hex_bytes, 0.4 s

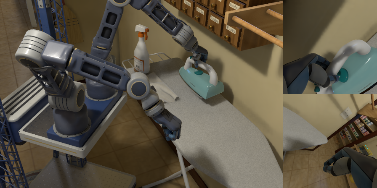R 84 726 787, 0 100 0, 92 0 -39, 0, tips 11 33 104, 16 41 105, 5 36 60, -8 34 54. L 268 777 1358, 1 100 9, -86 5 -51, 18, tips 11 -21 104, 17 -52 105, 3 -53 105, -10 -55 102. Camera 1825, -1 57 82, 100 2 0

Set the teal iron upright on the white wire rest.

800800800800800800FFF80080080080080080080080080080080080033D75984C7EF805729F4A800800800800800800800800800800800800
